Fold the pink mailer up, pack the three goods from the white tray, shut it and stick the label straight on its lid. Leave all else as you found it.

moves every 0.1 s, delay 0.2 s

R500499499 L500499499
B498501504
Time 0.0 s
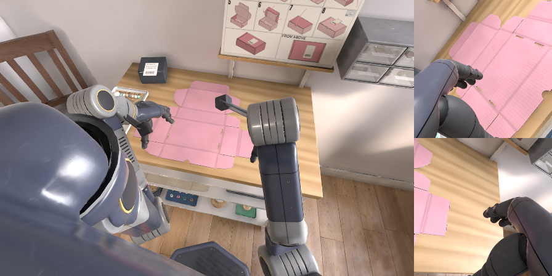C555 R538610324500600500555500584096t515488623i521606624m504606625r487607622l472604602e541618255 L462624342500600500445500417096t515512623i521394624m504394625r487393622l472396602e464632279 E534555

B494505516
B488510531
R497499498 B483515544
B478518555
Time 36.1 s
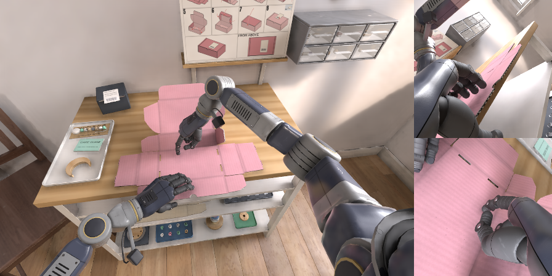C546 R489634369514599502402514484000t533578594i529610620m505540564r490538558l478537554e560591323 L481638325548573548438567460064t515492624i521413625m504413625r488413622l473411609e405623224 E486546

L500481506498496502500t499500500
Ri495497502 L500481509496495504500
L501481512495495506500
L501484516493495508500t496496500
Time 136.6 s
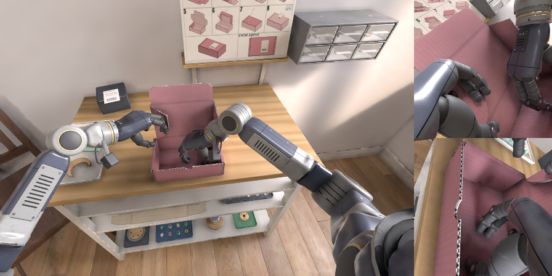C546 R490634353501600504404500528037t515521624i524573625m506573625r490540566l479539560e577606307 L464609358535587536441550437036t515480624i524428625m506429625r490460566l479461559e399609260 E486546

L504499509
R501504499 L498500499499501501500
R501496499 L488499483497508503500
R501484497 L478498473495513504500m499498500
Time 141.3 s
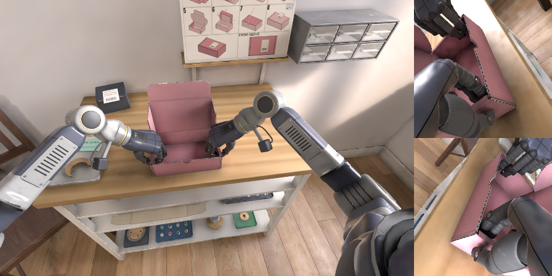C546 R510627354497599514401498490005t515538624i524558625m507559626r490540564l479539558e588604301 L458627346499599514402502480005t515465624i523446626m506444625r490460563l479461557e396593272 E486546

Rr500500497l500500498 Li499508497r500500497l500500498 E514500
Rr500500497l500500498 E542500
Lr499500497l500500498 E571500
Rr500501497l500501498 E588500
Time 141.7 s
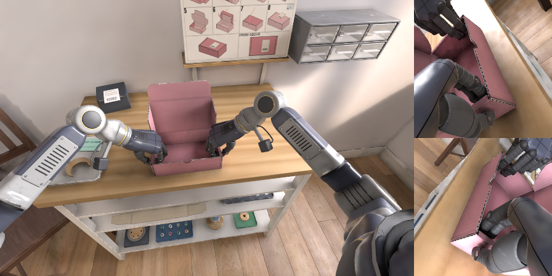C546 R512627354497599514400498491005t515538624i524558625m507558626r490540561l479539555e588604300 L460627347499599514402502481005t515465624i524446626m506445625r491460560l479460554e396593273 E487546

E584500
Lm500506498r500499499l500499499 E558500
Rt502514495r500501499l500501498
hold
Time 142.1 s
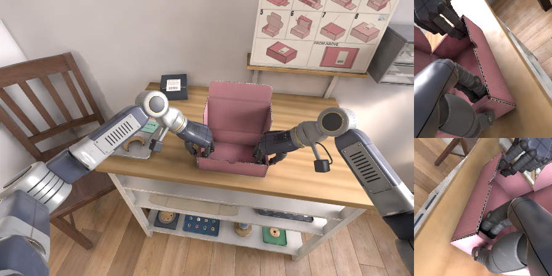C546 R556627342502599514404498528005t515538624i524558625m507558626r490540558l479540553e608604264 L505627353504599513402502518005t515465624i524446626m506445625r490460558l479460552e419593308 E508546

Li498509497r500499499l500499499
Rr499501499l500501500
hold
Lr500498499
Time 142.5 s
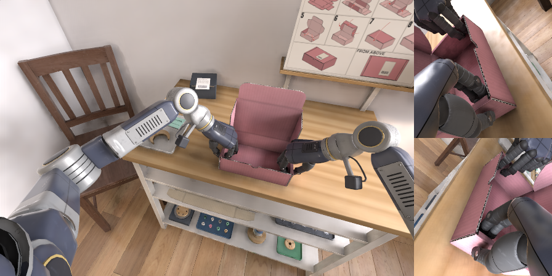C546 R563627338503599514406498535005t515538624i524558625m507558626r490541557l478541551e610604257 L513627353505599513403502525005t515465624i525446626m506445626r490459557l478458551e424593314 E512546

Rt501512496i499495498m499492496r500501500 Lt501488496i497507497m500505497r500499500
Rt501505499i499498500m500497499 Lt501495499i499503499m500502499
Rt500499500i500501500m500501500r500499500 Lt500501500i500499500m500499500r500501500
Rt500498500i500502500m500502500r500499500 Lt500502500i501498500m500498500r500501500
Rt500497500i500503500m500503500 Lt500503500i500497500m500497500
Rt500496500i500504500m500504500 Lt500504500i500496500m500496500
Rt500490500i500510500m500510499r500500503l501498502 Lt500510500i501487499m500489500r500501504l500501503
Rt500489500r500499504l500499503 Lt500508500i500487500m500489500
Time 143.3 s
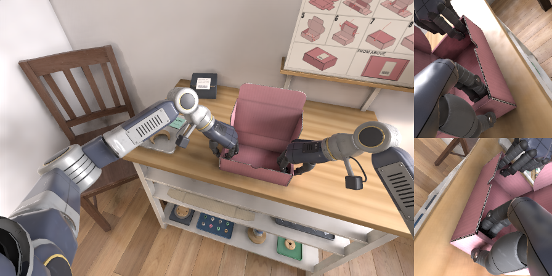C546 R564627338503599514406498535010t515536625i524560625m507561626r490541556l478542551e610604257 L513627353505599513403502525010t515468624i525444626m506442626r490458556l478458551e425593314 E512546

Ri500506500l500498505 Lt500505500i499490500l501502506
Rm500501500r500499505l500499503 Lr500501505l500501503
Rl500500502 Ll500500503
Rr500500504l501500502 Lr500500504l500500502
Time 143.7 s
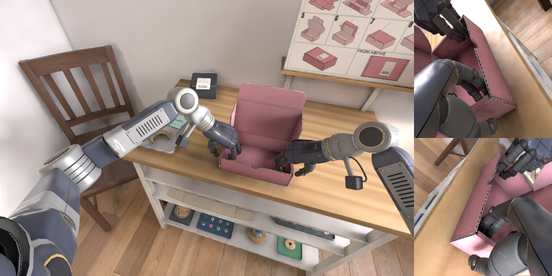C546 R564627338503599514406498535030t515525625i524570625m507570625r490541560l478540554e610604257 L513627353505599513403502525030t515476624i525431626m506431626r490459560l478460555e425593314 E512546

Rr500500502 Li500501500r500500502
Rr500500502 Lr500500502l501501502
Rl500500502
hold
R499498499 L499498499
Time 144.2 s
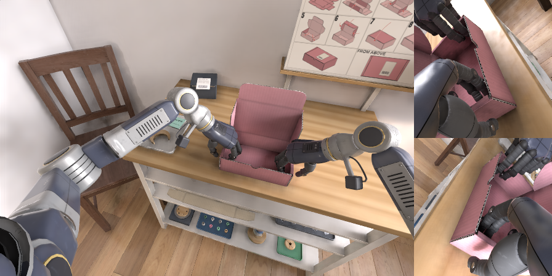C546 R564627338503599514406498535031t515524625i524570625m507570626r490540566l479540559e610604257 L513627353505599513403502525031t515477624i524430626m506430626r490460566l479461559e425593314 E512546

R499483499l500499501 L499483500
R498465499499501500500 L497464501
R505467496497506502500e509483507 L485468501498495501500
R514481492494512505500l501500500e508492495 L471484501496488503500
R519490490492515507500e506498489 L464492501494485503500
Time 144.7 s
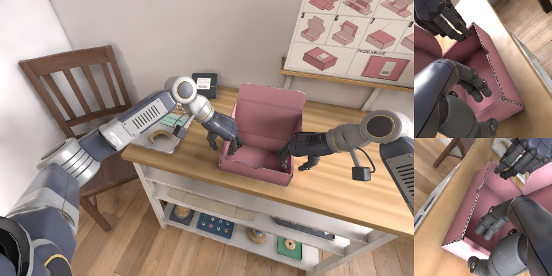C546 R563618337503599513407498536031t515524625i524570625m507570626r490540566l478539560e611600259 L512617353505599513403502524031t515477624i524430626m506430626r490460566l479461559e424590315 E512546

R520492490492515507500 L462494502494484503500
R520491489492515507500 L464496504495483503500e478495489
R520491489491516507500 L468498506496483503500
R520492489491516507500 L472500510496483502500
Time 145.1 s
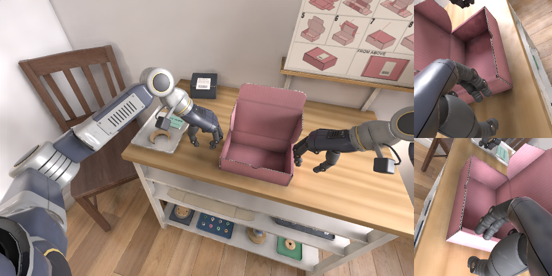C546 R573612332493600500420494559031t515524625i524570625m507570626r490540566l479539560e615598253 L494614354498600504400498497031t515477624i524431626m506430626r490460566l479461559e412587310 E512546

R520492490492515507500 L476501513497483501500
R520492490492515507500 L479503516499483501500
R520492491492515507500 L481504517500483501500
R519492493493515508500 L482505518500483500500
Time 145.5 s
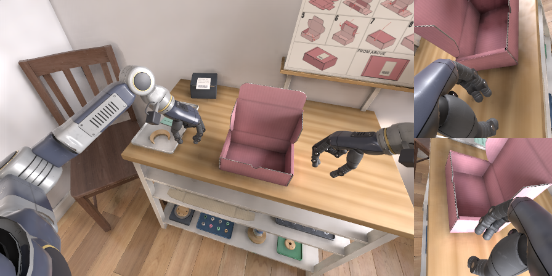C546 R580609328482598491435495575031t515524625i524570625m507570626r490540566l479539560e617598249 L484614359496600499403495474031t515477624i524431626m506430626r490460566l479461559e408587307 E512546

R519493495494515509500 L482505519500482500500e494498496
R519494498495515509500 L483505519500482500500
R518494500496515509500e502499492 L483505518501483500500
R517494502496515510500 L483505518501483500500
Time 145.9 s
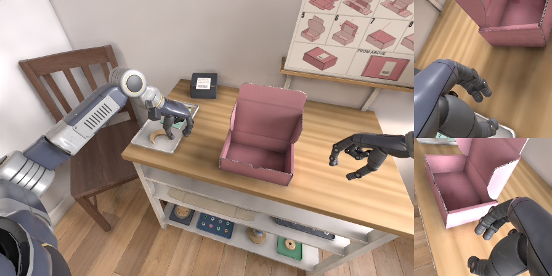C546 R589606326467593487455496589031t515524625i524570625m507570626r490540566l479539560e618599245 L476617368496600497414495449031t515477624i524431626m506430626r490460566l479461559e405587304 E512546

R516495503497515510500 L483504519500483500500
R516496504497515510500 L483505519500483500500
R515496505498515511500 L483505519501482501500
R515496506498515511500 L483505518500482501500
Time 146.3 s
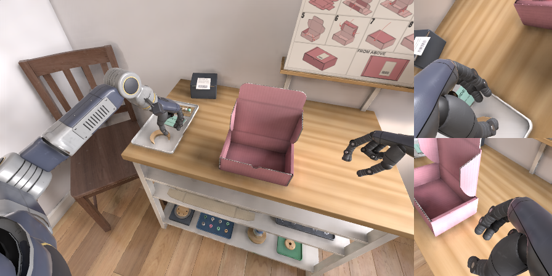C546 R596603327450586492478497597031t515524625i524570625m507570626r490540566l479539560e618600241 L468619377497600496431495428031t515477624i524431626m506430626r490460566l479461559e404587303 E512546

R515496506498515511500 L483504519500483500500e501496503
R515496506499515511500 L483505519501483500500e502497503
R514497505499515510500 L483505518501483500500e503497504
R509498503499510506500 L489503511500489500500e503498503
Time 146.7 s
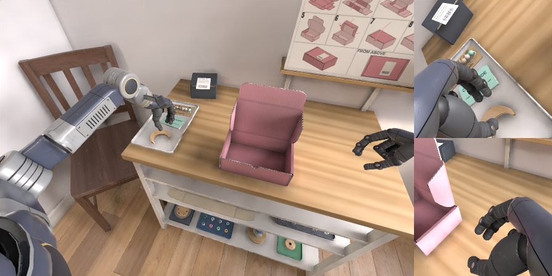C546 R602601331435576502501498600031t515524625i524570625m507570626r490540566l479539560e617602239 L461622385498600495453495412031t515477624i524431626m506430626r490460566l479461559e404587303 E512546

L495500503500496501500
R500499499500501500500
L500499499501500500500
hold
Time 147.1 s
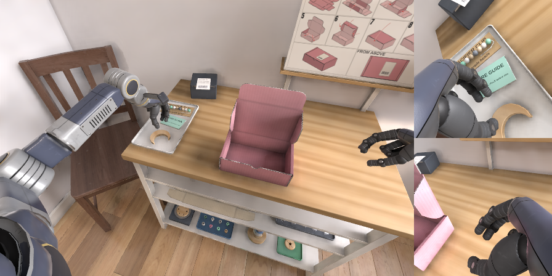C546 R605601333430571510513500599031t515524625i524570625m507570626r490540566l479539560e615604238 L457623389498600495465494406031t515477624i524431626m506430626r490460566l479461559e405586304 E512546

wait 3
R499499499
hold
R499499499
hold
hold
Li500499500
Lt500506501i499491501m499507495
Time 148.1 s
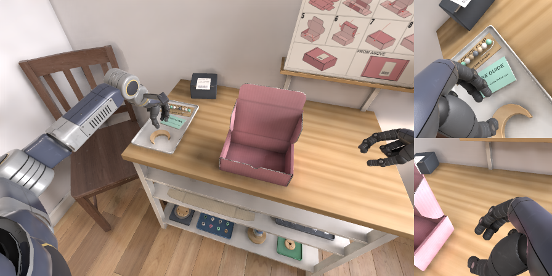C546 R605601333430571510514500599031t515524625i524570625m507570626r490540566l479539560e615604238 L457623390498600495465495406031t515477624i524431626m506430626r490460566l479461559e405586304 E512546

Lt499518502i496479502m499521480
Lt500527500i494471499m499525464
Lt500529497i493476497m499517457
Li495484496m500504472
Lt500510498i497493498m501500486
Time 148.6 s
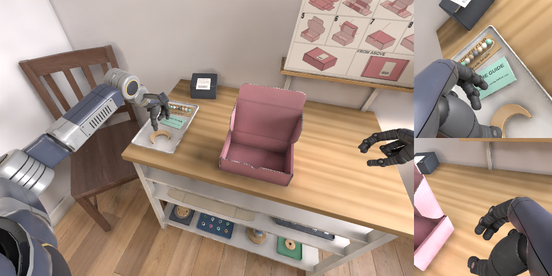C546 R605601333430571510514500599031t515524625i524570625m507570626r490540566l479539560e615604238 L457623390498600495465495406047t515493626i521410628m505451605r490460566l479461559e405586304 E512546

Lm501500496
hold
B502500500
B511499500
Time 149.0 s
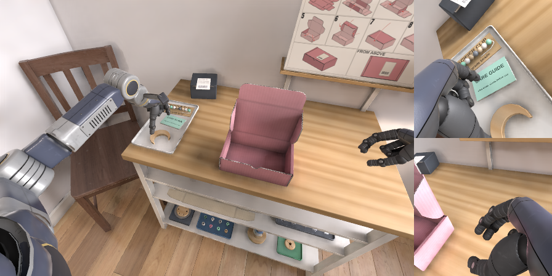C546 R605601333430571510514500599031t515524625i524570625m507570626r490540566l479539560e615604238 L457623390498600495465495406072t515512623i515394624m506456575r490460566l479461559e405586304 E512546

B521498500
B526497500
B520498500
hold
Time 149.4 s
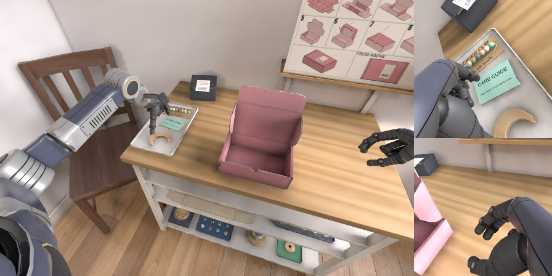C546 R605600333430571510514499599031t515524625i524570625m507570626r490540566l479539560e616604240 L457623390498600496465496406072t515512623i515394624m506456575r490460566l479461559e405587306 E512546

R498495493
R497494492501500500500
R499499499
hold
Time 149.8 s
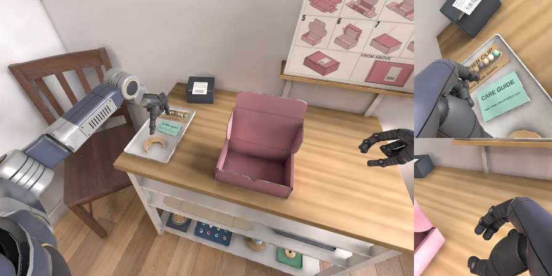C547 R605601332430571510514500599031t515524625i524570625m507570626r490540566l479539560e615604236 L457623389498600495465495406072t515512623i515394624m506456575r490460566l479461559e404586303 E512546

hold
R500499499
hold
hold
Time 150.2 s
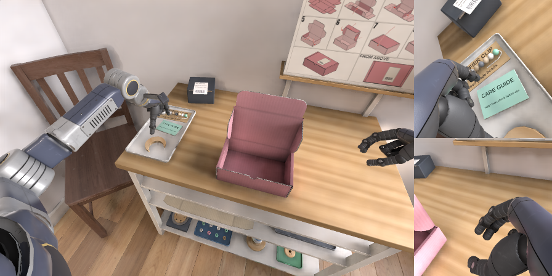C547 R605601333430571509513500599031t515524625i524570625m507570626r490540566l479539560e615604238 L457623390498600495465495406072t515512623i515394624m506456575r490460566l479461559e405586304 E512546

hold
L499502497t500495501i500505501
L499504493t500489501i500511501
L498504491t500486501i500512501
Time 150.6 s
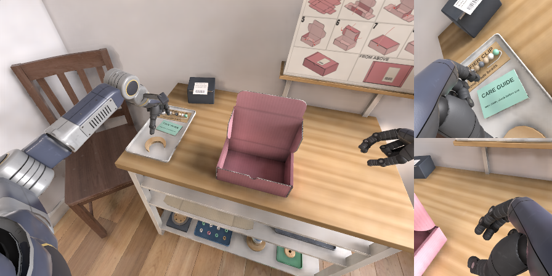C546 R605601333430571510514500599031t515524625i524570625m507570626r490540566l479539560e615604238 L457623390498600495465495406072t515512623i515394624m506456575r490460566l479461559e405586304 E512546

L498504491t500488498i500514494
L499504492t500489492i500514487
L499504493500501500500t501488484i501513483
L498505492t501490485i501509488
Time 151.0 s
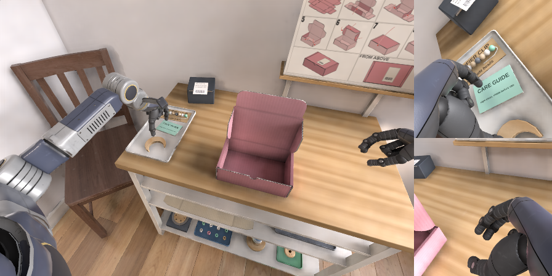C546 R605601333430571510514500599031t515524625i524570625m507570626r490540566l479539560e615604238 L456625386498600496465495406046t515496623i515413622m506456575r490460566l479461559e403589301 E512546

L498505492t500496491i500503495
L498504492t500496496i500502499
L499504492t499497500i500504499m500500499r500500499
L499505492t500498499i500501500r499500500
